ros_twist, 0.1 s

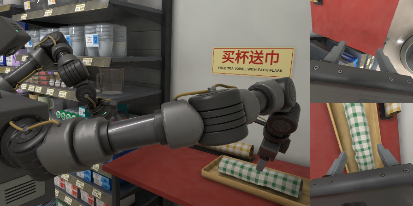R 644 -562 132, 48 31 -82, 86 2 51, 76. L 453 -55 147, 51 -16 -84, -86 -2 -52, 76. Base. Camera -159 -772 466, 75 63 -20, 65 -76 1

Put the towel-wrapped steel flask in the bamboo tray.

finished: true
